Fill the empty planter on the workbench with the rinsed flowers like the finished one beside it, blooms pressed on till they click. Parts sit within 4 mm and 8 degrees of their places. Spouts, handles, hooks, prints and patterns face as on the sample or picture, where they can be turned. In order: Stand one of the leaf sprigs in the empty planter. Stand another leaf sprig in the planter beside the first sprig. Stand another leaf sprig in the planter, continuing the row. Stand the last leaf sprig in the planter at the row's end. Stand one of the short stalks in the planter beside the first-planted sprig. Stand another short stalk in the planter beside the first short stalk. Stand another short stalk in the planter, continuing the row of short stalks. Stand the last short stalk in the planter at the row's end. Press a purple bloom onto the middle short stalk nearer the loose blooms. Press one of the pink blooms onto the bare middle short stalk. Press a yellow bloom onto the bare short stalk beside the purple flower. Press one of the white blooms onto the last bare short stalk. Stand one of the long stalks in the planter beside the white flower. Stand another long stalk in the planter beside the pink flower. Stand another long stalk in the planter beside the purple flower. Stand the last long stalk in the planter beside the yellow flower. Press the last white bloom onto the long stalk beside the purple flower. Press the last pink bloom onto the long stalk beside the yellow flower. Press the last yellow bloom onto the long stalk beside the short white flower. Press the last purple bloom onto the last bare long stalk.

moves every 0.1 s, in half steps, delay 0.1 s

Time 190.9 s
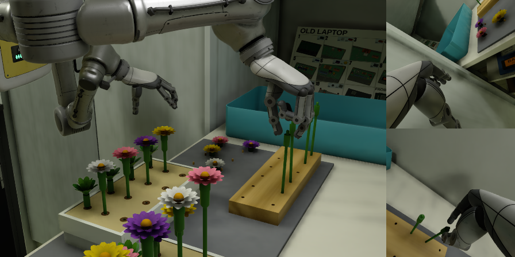C520 R546571446500600500587500451011t515531634i517569635m507547581r489544572e448516414 L470596569518592534402521495104t509510633i525388635m506387635r489387631e397614598

R497506501
hold
hold
Rt501503500i500497500
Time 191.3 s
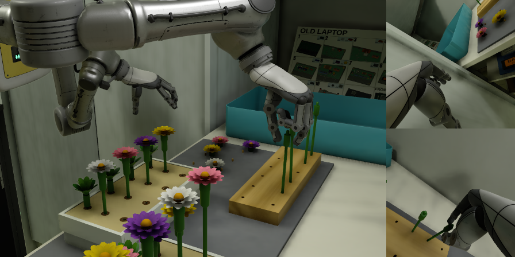C520 R546573446500600500587500451011t515531634i517569635m507547581r489544572e448517414 L470596569518592534402521495104t509510633i525388635m506387635r489387631e397614598

Rt501505500i500495500
Ri500495500
Rt500504500i500495500
Rt501504500i501495500
Ri501494500
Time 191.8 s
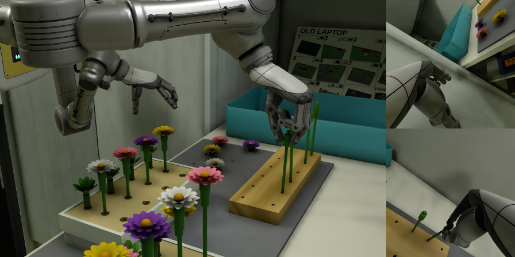C520 R546573446500600500587500451003t516536634i517564636m507547581r489544572e448517414 L470596569518592534402521495104t509510633i525388635m506387635r489387631e397614598

Rt500502499i500496499m500500499r500500499
Rt500505498i500494497m500500497r500500497
Rm500500496
Rt501509498i501493498r500500497
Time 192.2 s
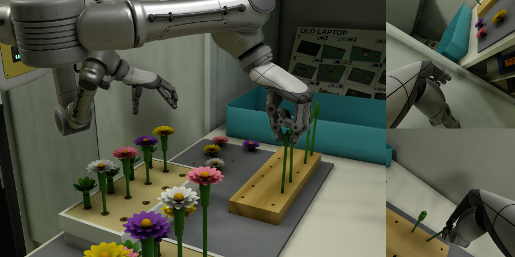C520 R546573446500600500587500451002t516536634i517562636m507547579r489544571e448517414 L470596569518592534402521495104t509510633i525388635m506387635r489387631e397614598

Rm500500497r500500497
Rt501507499m500500497r500500497
hold
R499490502m500500497r500501498
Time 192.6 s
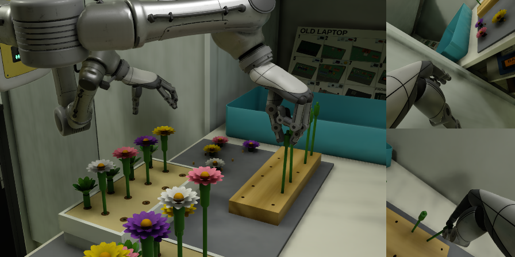C520 R546573446500600500587500451001t516537634i517562636m507547575r489544567e448517414 L470596569518592534402521495104t509510633i525388635m506387635r489387631e397614598

R499474502
R499454502
R496440503
R483434498
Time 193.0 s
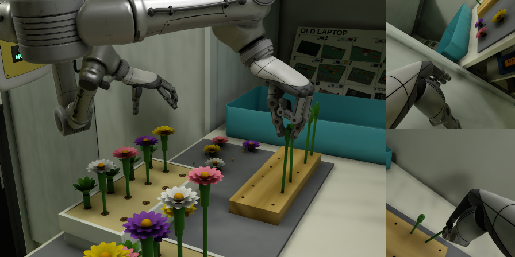C520 R546569445500600500587500451001t516537635i517562636m507547572r489545565e448515414 L470596569518592534402521495104t509510633i525388635m506387635r489387631e397614598

R460432485
R435440469500502500500
R415450459
R402460454500504500500
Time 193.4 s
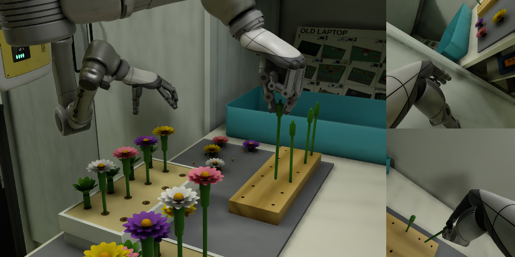C520 R539556442501600500587499450001t516537635i517562636m507547572r489545565e442508408 L470596569518592534402521495104t509510633i525388635m506387635r489387631e397614598

R399466452
R399472452501502503500e418484445
R396478453501502503500e416486450
R396480453501504503500e409482453
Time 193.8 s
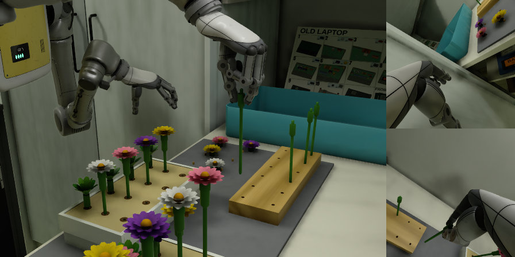C520 R520549432502600500586499449001t516537635i517562636m507547572r489545565e425503395 L470596569518592534402521495104t509510633i525388635m506387635r489387631e397614598

R396484453e403480457
R396486453501502503500
R394490452501502503500
R399494452501504503500
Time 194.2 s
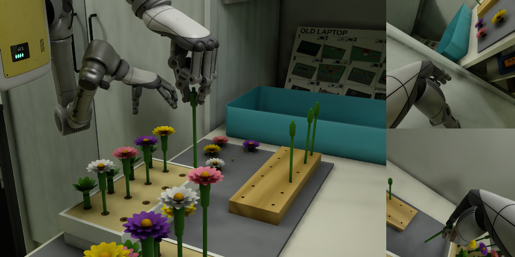C520 R499546422501600500585499447001t516537635i517562636m507547572r489545565e404498386 L470596568518592534402521495104t509510633i525388635m506387635r489387631e397613598

R407498457
R421502465
R436508472499502502500
R453512482
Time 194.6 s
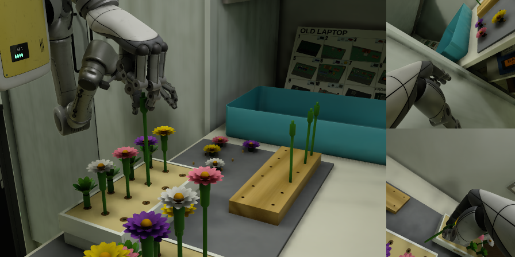C520 R480545413501600500584499446001t516537635i517562636m507547572r489545565e383493382 L470596568518592534402521495104t509510633i525388635m506387635r489387631e397613598

R472514489
R485512494
R494506499
R496502503
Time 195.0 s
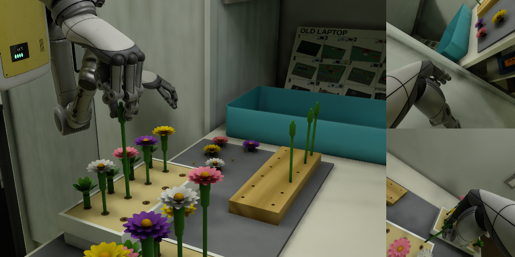C520 R473548410500600500583500445001t516537635i517562636m507547572r489545565e375491382 L470596569518592534402521495104t509510633i525388635m506387635r489387631e397613598

hold
hold
hold
R492514502
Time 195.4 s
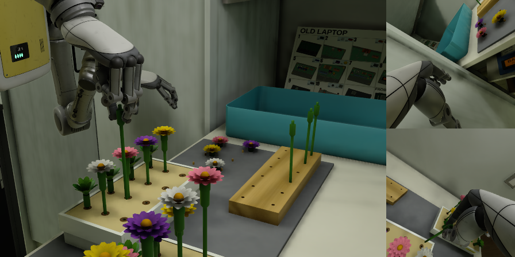C520 R473549410500600500583500445001t516537635i517562636m507547572r489545565e375491382 L470596569518592534402521495104t509510633i525388635m506387635r489387631e397613598

R487532502
R487540502
R492536502
R496526503
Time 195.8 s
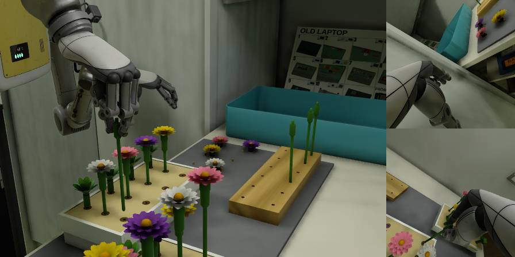C520 R471556410500600500583500445001t516537635i517562636m507547572r489545565e374492382 L470596568518592534402521495104t509510633i525388635m506387635r489387631e397613598

R499512502
R498506504
R498504504
R498506504
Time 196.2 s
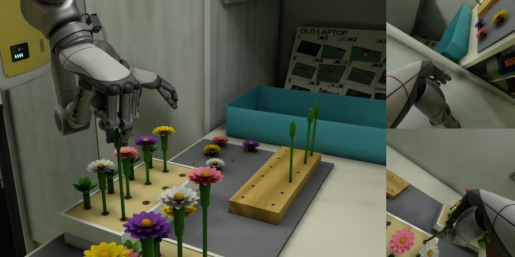C520 R471559410500600500583500445001t516537635i517562636m507547572r489545565e374493382 L470596569518592534402521495104t509510633i525388635m506387635r489387631e397613598

R499504502
R499502502
hold
hold
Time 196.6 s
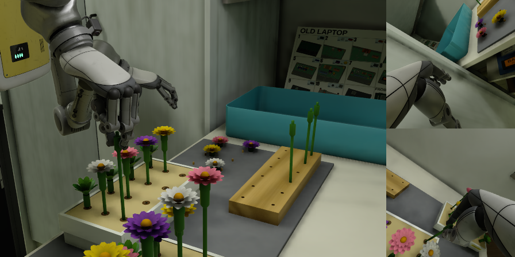C520 R471560410500600500583500445001t516537635i517562636m507547572r489545565e374493382 L470596568518592534402521495104t509510633i525388635m506387635r489387631e397613598

hold
R500508504
R502518505497500501500
R500524504
R498520504
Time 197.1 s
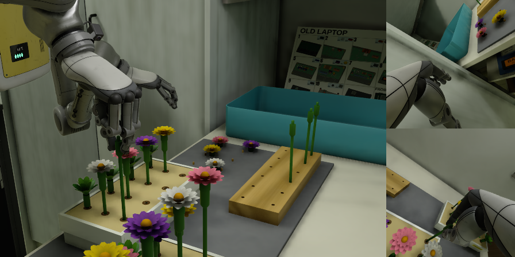C520 R471562410500600499583500445001t516537635i517562636m507547572r489545565e376494381 L470596569518592534402521495104t509510633i525388635m506387635r489387631e397613598

R496514503
R498506504t501506499i501495499r500500499
R498502504t500502500i500498500
Rt500499500i500500499r500500501
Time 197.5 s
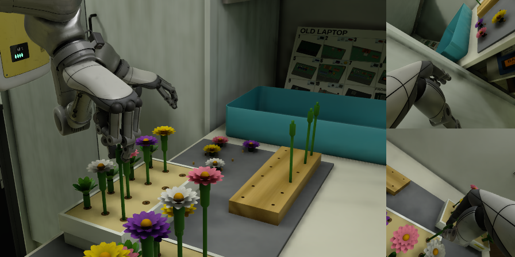C520 R471565410500600499583500445002t516537635i517562636m507547572r489545564e377495381 L470596569518592534402521495104t509510633i525388635m506387635r489387631e397613598

Ri500500499r500500501
Rt500499500i500501500
R499498502i500502500
Rt499497500i499503500
Rt499495499i499506499m500500502r500499502
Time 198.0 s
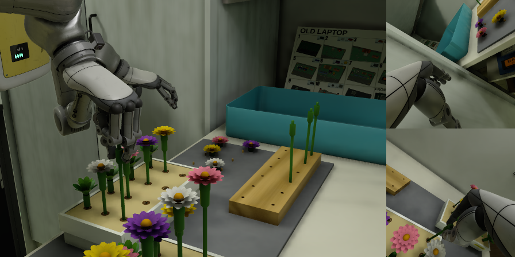C520 R471566410500600499583500445004t516535635i517563636m507547572r489545565e377496381 L470596568518592534402521495104t509510633i525388635m506387635r489387631e397613598

Rt499496499i499505500m500500505r500499504
Rt500499500m500500506r500499505
Rt500501500m500499504
Rm500500502r500500502
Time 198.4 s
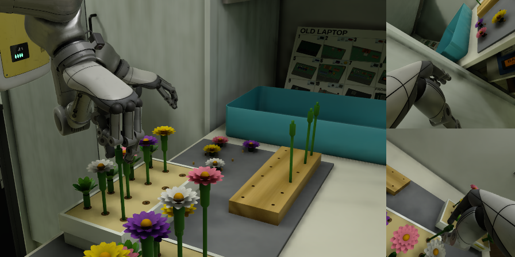C520 R471566410500600499583500445011t515531634i516569636m507547577r489544569e377496381 L470596569518592534402521495104t509510633i525388635m506387635r489387631e397613598

Rm500500502r500500501
Rr500500501
hold
R498494504
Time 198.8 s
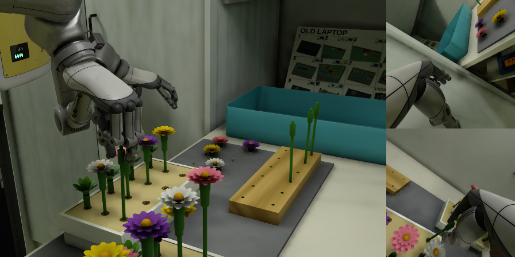C520 R471566410500600499583500445010t516532634i516569636m507547580r489544571e377496381 L470596569518592534402521495104t509510633i525388635m506387635r489387631e397613598

R498480504
R499460502
R504442505
R516434513
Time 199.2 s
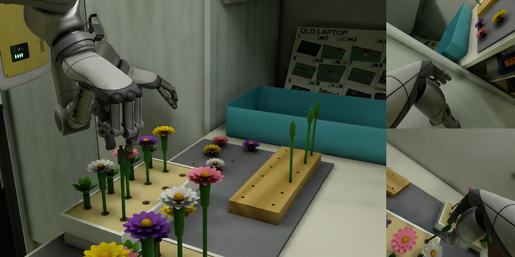C520 R471560410500600499583500445010t516532634i516569636m507547580r489544571e376494381 L470596568518592534402521495104t509510633i525388635m506387635r489387631e397613598

R546446532
R575466550500498500500e597524505
R595482560e619530512
R597490564500498500500
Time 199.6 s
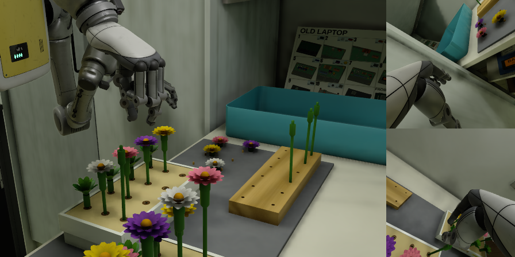C520 R483551417500600499584500445010t516532634i516569636m507547580r489544571e386496382 L470596568518592534402521495104t509510633i525388635m506387635r489387631e397613598

R593498564500496500500
R592500561
R594504562
R596508563499498497500
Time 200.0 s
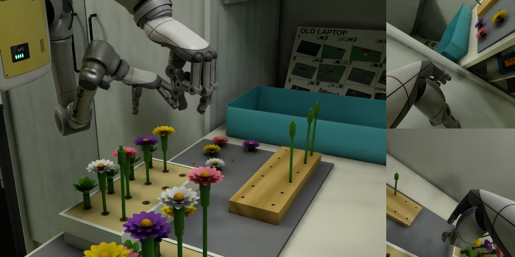C520 R503551429499600499585501447010t516532634i516569636m507547580r489544571e410502387 L470596568518592534402521495104t509510633i525388635m506387635r489387631e397614598

R596512563
R594512562501496498500
R592514561
R593518559
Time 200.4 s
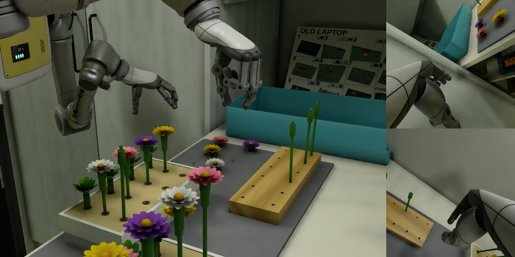C520 R523553442498600500586501449010t516532634i516569636m507547580r489544571e431506399 L470596569518592534402521495104t509510633i525388635m506387635r489387631e397614598

R593520559500498496500
R591524558
R579526552499498497500
R568526543499498497500
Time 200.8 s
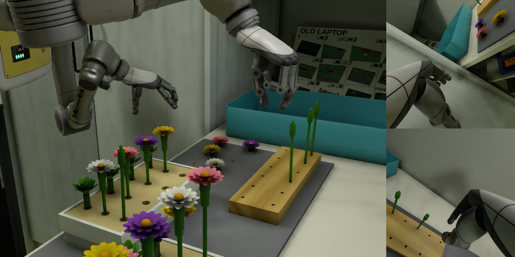C520 R542558454499600500586501450010t516532634i516569636m507547580r489544571e447510414 L470596569518592534402521495104t509510633i525388635m506387635r489387631e397614598

R547526530
R533524520
R516516509
R505510503
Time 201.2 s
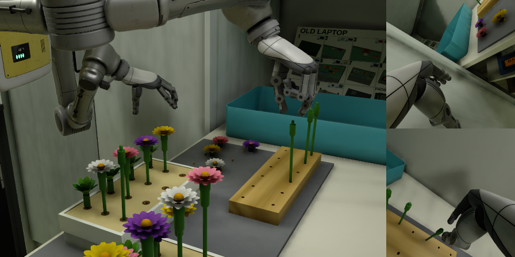C520 R552564460499600500587501450010t516532634i516569636m507547580r489544571e455512425 L470596569518592534402521495104t509510633i525388635m506387635r489387631e397614598

hold
hold
hold
hold
hold
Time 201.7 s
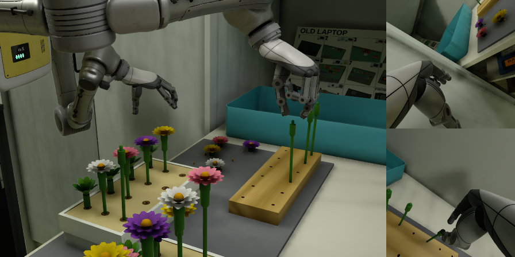C520 R552565460500600500587500450010t516532634i516569636m507547580r489544571e456513425 L470596569518592534402521495104t509510633i525388635m506387635r489387631e397614598

R496500498
hold
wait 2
R497510501
R497522501
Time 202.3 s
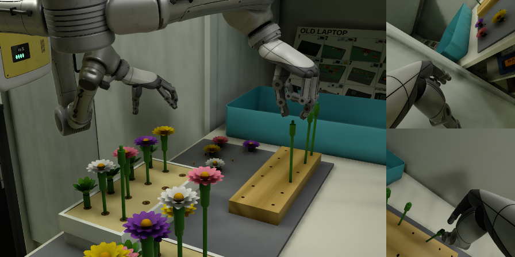C520 R552565460500600500587500450010t516532634i516569636m507547580r489544571e456513425 L470596569518592534402521495104t509510633i525388635m506387635r489387631e397614598

R497530501
R497530501
R497524501
R497516501
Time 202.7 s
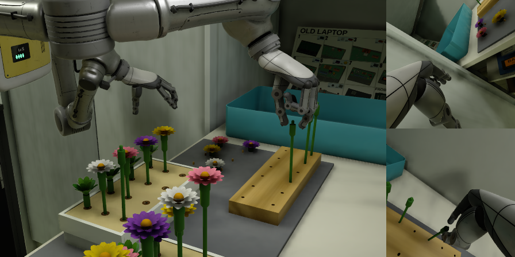C520 R552571460500600500587500450010t516532634i516569636m507547580r489544571e455517425 L470596569518592534402521495104t509510633i525388635m506387635r489387631e397614598

R497508501
hold
hold
Rt500502500i500497500
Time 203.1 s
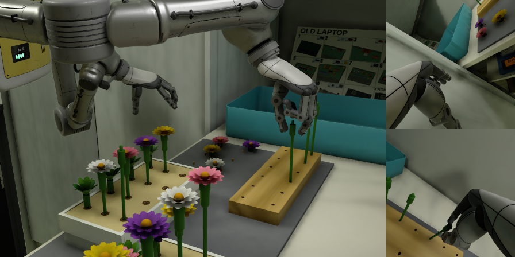C520 R552573460500600500587500450010t516532634i516569636m507547580r489544571e455518425 L470596569518592534402521495104t509510633i525388635m506387635r489387631e397614598

Rt501505500i501494500
Ri501494500
Rt501505500i501494500
Rt501504500i501494500
